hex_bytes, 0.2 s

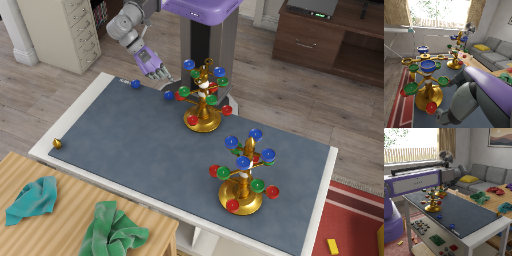R -90 924 1061, 45 86 25, 47 1 -88, 35, tips 15 10 122, 15 84 123, 6 36 84, -8 31 77, -18 31 68. Base. Camera 1163, 0 76 65, 100 0 0

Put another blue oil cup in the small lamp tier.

6C769F9F58107EC7CE9F18008008008008008007FB8068107FE80480D80580B80E800800800
